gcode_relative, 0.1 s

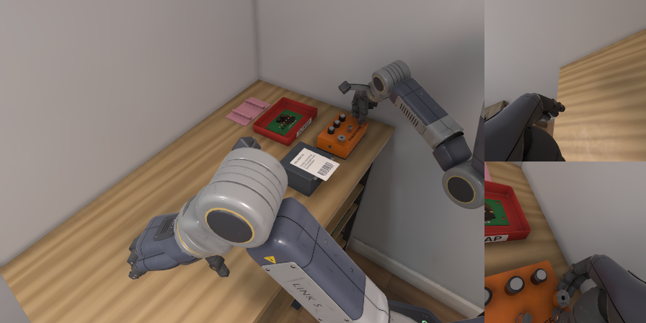R 281 -518 72, -1 1 -100, 23 -97 -1, 22, tips 15 29 124, 24 66 125, 6 66 125, -10 42 56, -22 41 51. L 552 154 277, 0 0 -100, -100 0 0, 96, tips 15 12 123, 21 -106 124, 4 -106 125, -13 -107 122, -28 -104 102. Base. Camera 377 324 697, 25 -66 -71, -96 -27 -9

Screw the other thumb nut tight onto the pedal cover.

T1 G91 G1 X0.3 Y0.4 Z-0.4 A0.0 B0.1 C9.5 S22.6
